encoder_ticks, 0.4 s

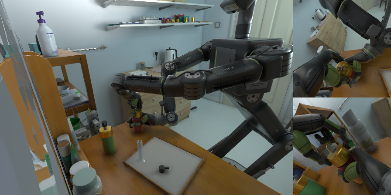R joints 76 -9 -135 70 -163 94 39, 596 13 59, 93 30 -20, 31 -95 0, 9, tips 15 32 122, 21 63 124, 5 50 123, -12 57 120, -27 73 109. L joints 79 4 -75 37 109 -87 -86, 558 0 120, 0 0 -100, 44 90 0, 47, tips 14 -16 124, 23 -78 125, 6 -77 125, -10 -42 56, -22 -41 51. Torso joints 370. Base. Camera 583 734 510, -10 -91 -39, -99 13 -5
2914,1944,515,2847,189,3116,2490,9,15,32,122,21,63,124,5,50,123,-12,57,120,-27,73,109,2951,2095,1193,2464,3290,1063,1068,47,14,-16,124,23,-78,125,6,-77,125,-10,-42,56,-22,-41,51,370,0,0,2048

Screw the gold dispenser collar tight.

2917,1946,515,2850,189,3113,2489,0,16,53,115,20,55,122,5,48,122,-12,53,119,-27,70,109,2947,2110,1195,2494,3288,1078,1099,44,15,-15,124,23,-78,125,6,-77,125,-10,-42,56,-21,-41,52,370,0,0,2048
